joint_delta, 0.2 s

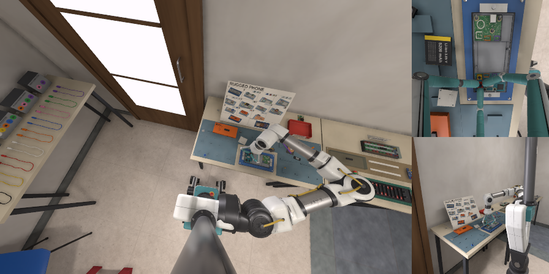R joints 114 69 -116 123 -90 79 87, 398 -259 14, 0 0 -100, -82 57 0, 8, tips 0 -9 167, 10 6 168, -9 5 168. Torso joints 274. Base. Camera 121 -1 950, 36 6 -93, 15 -99 -1

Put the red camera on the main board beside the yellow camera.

R495498498497496495499497t500501500i498499499m502499499 B500500500
